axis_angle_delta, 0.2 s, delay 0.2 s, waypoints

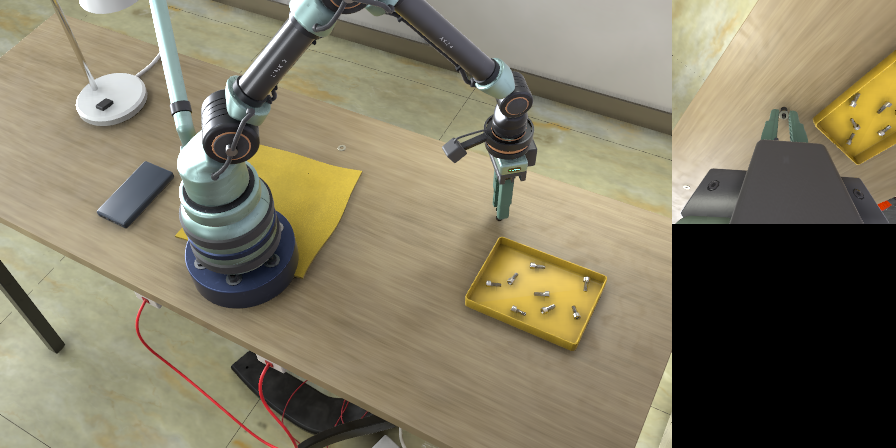R 415 -45 34, -1 0 -100, -11 -99 0, 15. Camera 76 -762 980, 7 63 -78, 97 -24 -11

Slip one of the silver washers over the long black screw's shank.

position: 0.0 0.0 -0.9; gripper: 1.0
